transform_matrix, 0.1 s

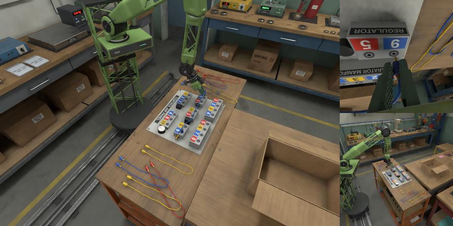R 725 303 68, 38 39 -84, -71 71 0, 13. Base. Camera 1379 -407 883, -57 37 -73, 55 83 0
matrix: -0.593 -0.708 0.383 0.725 -0.593 0.706 0.388 0.303 -0.545 0.003 -0.838 0.068; gripper: 0.013
base: 0.000 0.000 0.000

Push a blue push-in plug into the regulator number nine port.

matrix: -0.594 -0.708 0.381 0.727 -0.595 0.706 0.384 0.303 -0.541 0.002 -0.841 0.065; gripper: 0.000
